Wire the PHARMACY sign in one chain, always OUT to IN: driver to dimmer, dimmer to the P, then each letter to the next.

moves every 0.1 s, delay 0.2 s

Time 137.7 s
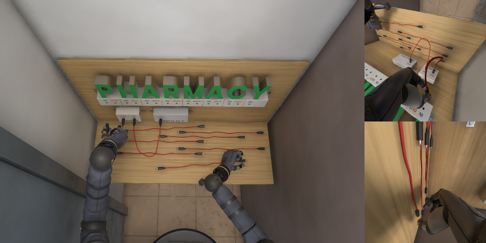C567 R565815334581557511491494599017t515524625i516569625m506544574r490540566l479539559e576785240 L430753346449537578430429488000t515464624i516443625m507455563r490457556l478459551e421773261

hold
Le504501500
Le514504501
Le523507502
Le528507503
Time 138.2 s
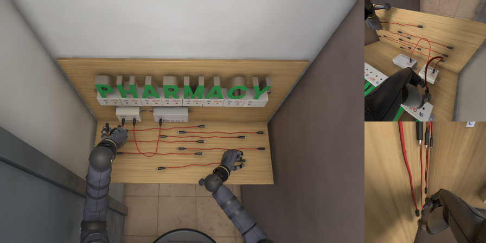C567 R565815334581557511491494599017t515524625i516569625m506544574r490540566l479539559e576785240 L429753346449537578430429488000t515464624i516443625m507455563r490457556l478459551e423774261

L501500500e525505502
Le514503501
hold
hold
hold
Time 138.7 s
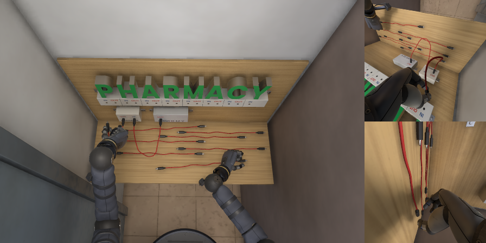C567 R565815334581557511491494599017t515524625i516569625m506544574r490540566l479539559e576785240 L430753346449537578430429488000t515464624i516443625m507455563r490457556l478459551e433776262

hold
L499497501499503502500
L498494503498505504500e485492506
L496491506497507505500e476487509
L495489510497509505500e479485513
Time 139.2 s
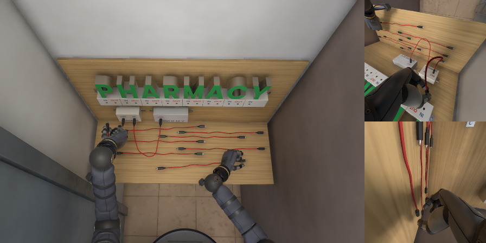C567 R565815334581557511491494599017t515524625i516569625m506544574r490540566l479539559e576785240 L429752347451537579431428491000t515464624i516443625m507455563r490457556l478459551e430775263

L495490520497510506500e487484517
L496492529497510505500
L498496528498506503500
L500501520
L500501510
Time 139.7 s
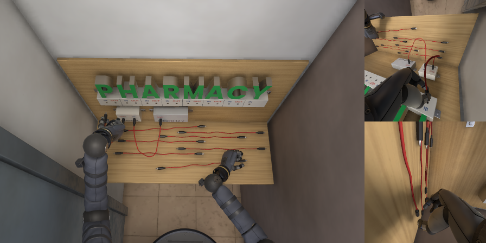C567 R565815334581557511491494599017t515524625i516569625m506544574r490540566l479539559e576785240 L427747357460537584438421505000t515464624i516443625m507455563r490457556l478459551e423766272

hold
hold
hold
L500500502502500500500t504478491i504521491
L500500503503500500500t504476490i504522490
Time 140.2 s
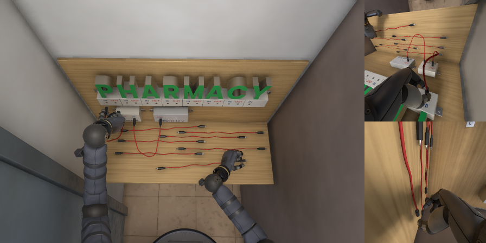C567 R565815334581557511491494599017t515524625i516569625m506544574r490540566l479539559e576785240 L427748361460537584439421506000t515464624i516443625m507455563r490457556l478459551e423765273

L500499503503500500500i505523490
L500499503
L500499504501500500500
L500500505
L500500505
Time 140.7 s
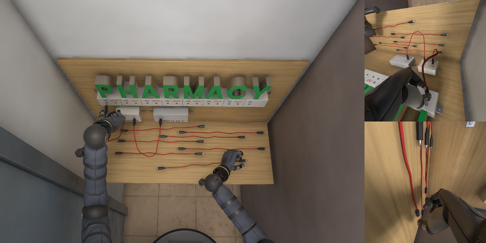C567 R565815334581557511491494599017t515524625i516569625m506544574r490540566l479539559e576785240 L427747362460534585439421503000t515463624i516443626m507455563r490457556l478459551e423765272

L500500504
hold
L500500502
hold
hold
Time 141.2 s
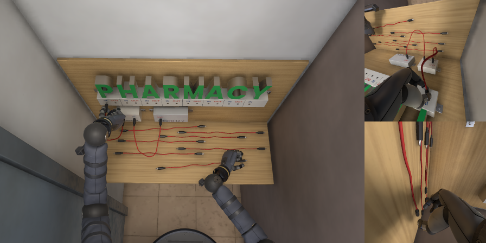C567 R565815334581557511491494599017t515524625i516569625m506544574r490540566l479539559e576785240 L427747364460533586439421503000t516463624i516443626m507455563r490457556l478459551e423765273

L500499503
L499499504
L499500505
L499500506
L500499506t502477490i505524489
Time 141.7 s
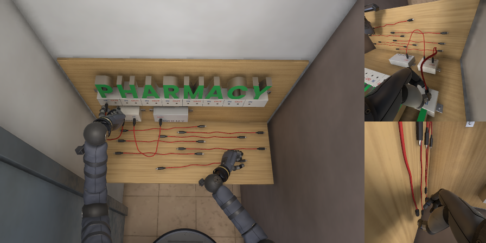C567 R565815334581557511491494599017t515524625i516569625m506544574r490540566l479539559e576785240 L427747364460534585439421503000t516463624i516443626m507455563r490457556l478459551e423765273

L500499506
L499500506
hold
hold
hold
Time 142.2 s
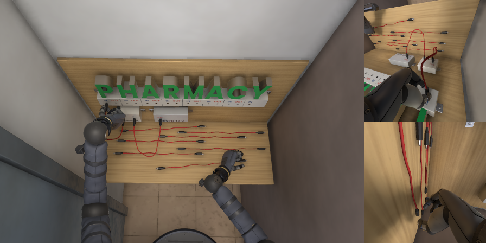C567 R565815334581557511491494599017t515524625i516569625m506544574r490540566l479539559e576785240 L427747365460534585439421503000t516463624i516443626m507455563r490457556l478459551e423764274

L500500503t500488496i502512495
L500500501500500501500t500500501i500501500
L500500500t500501500i500499500
L501500499t500502500i499497500
L501500497499498500500t500503499i499497499
L501500495499496500500
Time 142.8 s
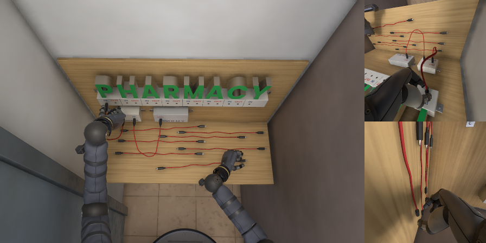C567 R565815334581557511491494599017t515524625i516569625m506544574r490540566l479539559e576785240 L427747365460533585439420503003t516465625i516441626m507455563r490457556l478459551e423764273

L502500494499496500500i500498500e507503501
L502500494499496500500t500501500m500500503r500501502l501502502e507503501
Lm500502507r500502506l501502505e503501500
Lm500503506r500502504l500501504
Lm500501506r501503504l500501503
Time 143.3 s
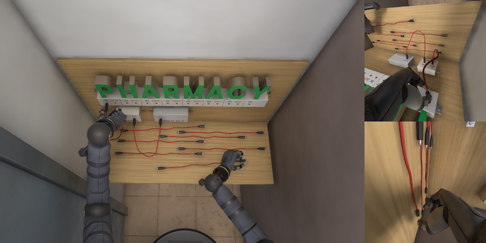C567 R565815334581557511491494599017t515524625i516569625m506544574r490540566l479539559e576785240 L428747362455535582439421500007t516468624i516438625m507455564r490458557l478460552e425765274

Lt500501500m500499504r500501505l500500502
Lt499497500i500504500m499499505r500500505l501500505
L501500500i500505500r500499504l501500504
Li500505500
Lt500497500i501505500m500500501
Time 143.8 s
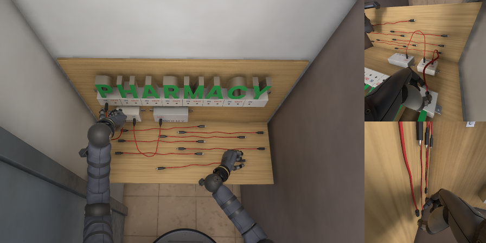C567 R565815334581557511491494599017t515524625i516569625m506544574r490540566l479539559e576785240 L428747362455535582439421500005t515467624i516439626m506456573r490460565l479461558e425765273

Lt500497500i500505500
Li501505500
Lt500499500i500503499
L500500502t500495498i501507497m500500498r500500499l500500499
L499500503t501493498i501508497m500500497r500500497l500500497
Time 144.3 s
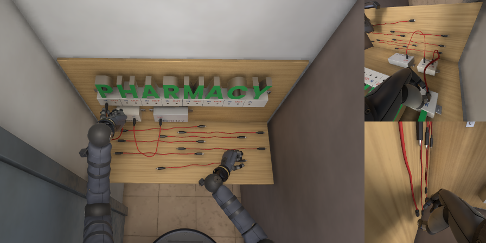C567 R565815334581557511491494599017t515524625i516569625m506544574r490540566l479539559e576785240 L428747362455535582439421500000t515465624i516445626m506456574r490459566l479461560e426765273

L498499504t501492498l501500497
L498499505m500500497r500500497
L499500506t500493498m500500497r500500497l500500498
L499500507m500500497
L499500507r500499498l500499499
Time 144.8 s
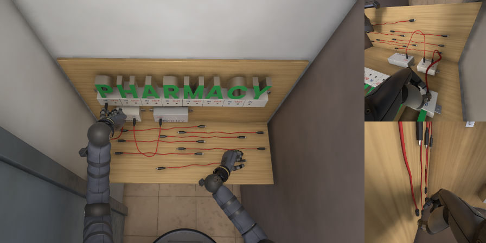C567 R565815334581557511491494599017t515524625i516569625m506544574r490540566l479539559e576785240 L428747362455535582439421501000t516464624i516446626m506456571r490460563l479461557e425765274

hold
hold
L500501508
L501502509
L501503509
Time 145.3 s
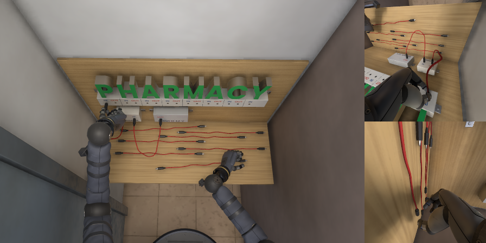C567 R565815333581557511491494599017t515524625i516569625m506544574r490540566l479539559e576785240 L428747363455535582439421501000t516464624i516446625m506456569r491459561l479460555e425764274

L501502508
L501502508
hold
L500502509
Lt498492497
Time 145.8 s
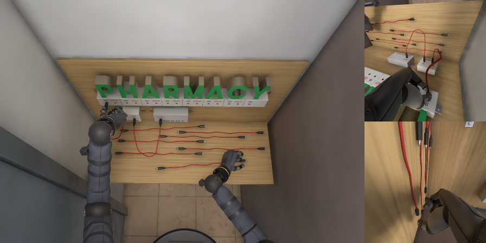C567 R565814333581557511491494599017t515524625i516569625m506544574r490540566l479539559e576785240 L428748364455535582439420500000t517465624i516447625m506456568r491459561l479460555e426764275

Lt499492498
hold
L500502508
L500501504
L500501501
L500501500i501507498
L500500499
L500500499m500500499l500500499
Lt500491497r499500499
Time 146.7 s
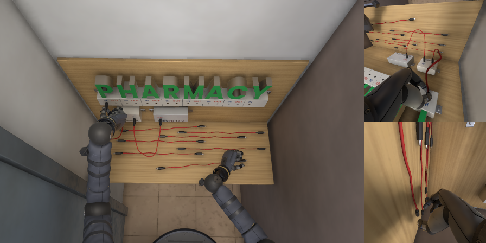C567 R565815334581557511491494599017t515524625i516569625m506544574r490540566l479539559e576785240 L428748363455535582439421500000t516465624i516447626m506456568r491459561l479460555e425765274

Lt501493498i501506498m500500497r499499498l500499498
Lt501494498i501504498m500500498
Lm500500499
hold
L500500499l500500501
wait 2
Lt501495499i500504499
Lt500498500i500501500
Lt500501500i500499500
L501500499t500502500i500498500
Lt500503500i500496500
Lt500504500i499495500
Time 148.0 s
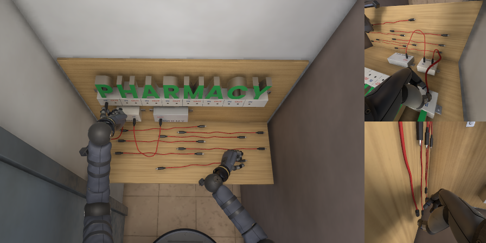C567 R565815334581557511491494599017t515524625i516569625m506544574r490540566l479539559e576785240 L428748363455535582439421500000t515466625i517446625m506456566r490458559l478459554e425765274

Lt500510500i499487500m500501503r500500502l501501502
Lt500507500m500500505l501502503
Li499491500m500500505r501503504l501501504
Lm500500505r500502504l501501503
Lm500500502l500500502
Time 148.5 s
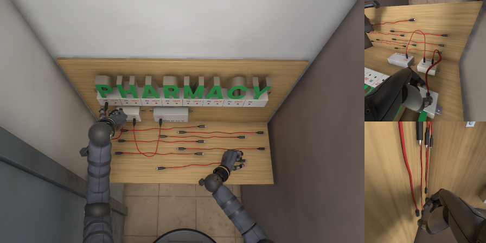C567 R565815334581557511491494599017t515524625i516569625m506544574r490540566l479539559e576785240 L428748363455535582439421500015t515475625i516434625m506457570r490458561l479460556e425765274

Li500499500m500500502r500500502l500500502
Lr500500502l500500501
hold
L501498499m500500501
L506495494
L511492487
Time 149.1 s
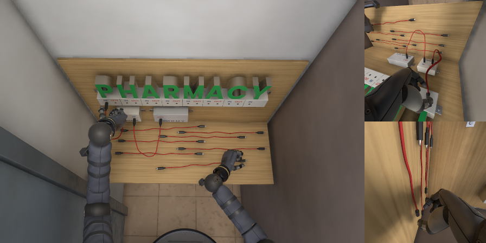C567 R565815334581557511491494599017t515524625i516569625m506544574r490540566l479539559e576785240 L428747363455535582439421500017t515476625i515431625m506457574r490460566l479461559e425765274

L511492474500498499500
L510496465501496497500e506513487
L512509473504493494500e513520481
L515522486506489491500e516523477
L517528495506487490500e509519476
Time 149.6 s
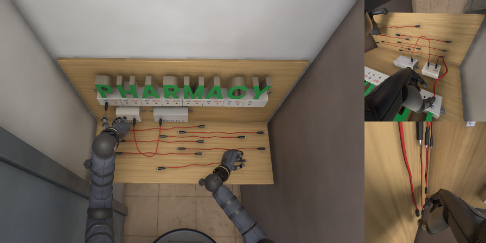C567 R565815334581557511491494599017t515524625i516569625m506544574r490540566l479539559e576785240 L434746350452535581436424495017t515476625i515431625m506457574r490460566l479461559e429770269

L517527499506487490500e506515477
L517524497506487489500e506513479
L519520494507487489500e506512481
L520516493507487490500e505510484
L521513492507487490500e505508487
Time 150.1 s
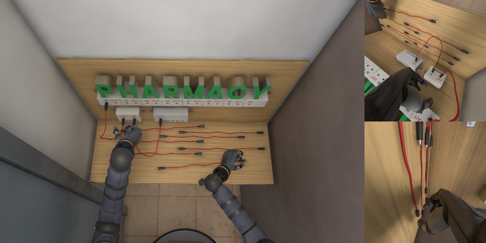C567 R565815334581557511491494599017t515524625i516569625m506544574r490540566l479539559e576785240 L443760348440536572426440469017t515476625i515431625m506457574r490460566l479461559e433779257

L522510491506486490500e506506489
L522508489506486490500e507505491
L522506488507487490500e508505491
L523507487507487490500e508505492
L522509487507487490500e508504492
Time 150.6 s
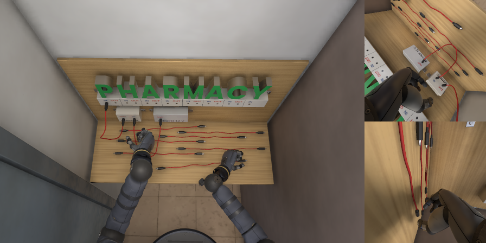C567 R565815334581557511491494599017t515524625i516569625m506544574r490540566l479539559e576785240 L455765342431540560428459445017t515476625i515431625m506457574r490460566l479461559e437782251

L521513488506486490500e507504492
L520516488506486490500e503503493
L520519488507487490500e499502495
L519524489507487490500e497501496
L517527489506486490500e497500498
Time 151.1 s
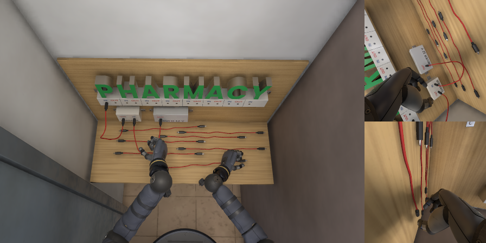C567 R565815334581557511491494599017t515524625i516569625m506544574r490540566l479539559e576785240 L466773335426547548438480424017t515476625i515431625m506457574r490460566l479461559e439784248

L516529490505487490500e497499500
L514528492505489491500e501501497
L510523494504491493500e506503493
L507517495503494495500
L504509497
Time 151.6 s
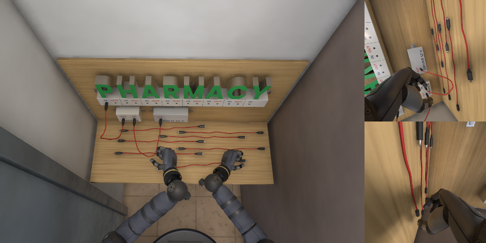C567 R565815334581557511491494599017t515524625i516569625m506544574r490540566l479539559e576785240 L474788329425556536455497411017t515476625i515431625m506457574r490460566l479461559e439784246

L501503499500499499500
L500500500
hold
hold
hold
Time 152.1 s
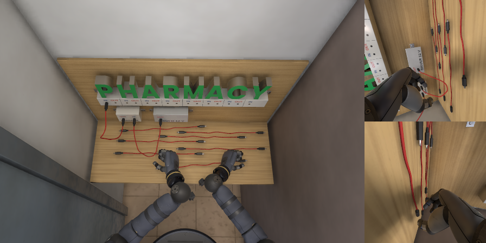C567 R565815334581557511491494599017t515524625i516569625m506544574r490540566l479539559e576785240 L475790329426557535457499410017t515476625i515431625m506457574r490460566l479461559e441785244

R500506500t500506500i499496500
R500511501500499500500
R499511501i500496500
R500509500500499500500t500505500i500495500
Rt500504500i500495500
Rt501505500i500495500
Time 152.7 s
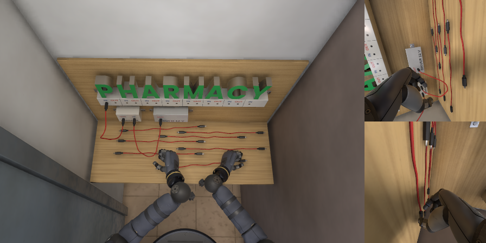C567 R565819334581557512490494599010t514530625i515566626m506543574r490540566l479539559e576785240 L475790329426557535457499410017t515476625i515431625m506457574r490460566l479461559e441785244

Rt502505500i500495500
Rt503506500i501495500
Rt502506500i501494500
Rt502502500i501493500
Rt502505498i501494498
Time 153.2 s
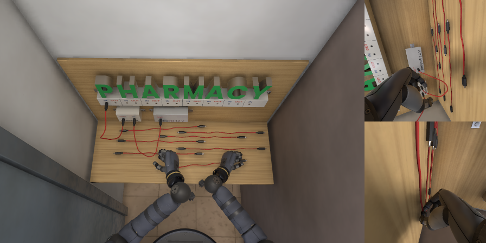C567 R565819334581557512489494599002t513535625i515560626m506543574r490540566l479539559e576785240 L475790329426557535457499410017t515476625i515431625m506457574r490460566l479461559e441785244

Rt503510497i502490496m500500498r500500498l500500499
Rt503515495i502486494m500500497r500500497l500500497
hold
Rt503515495i503485495m500500497r500500497
Rm500500497r500500497l501501498
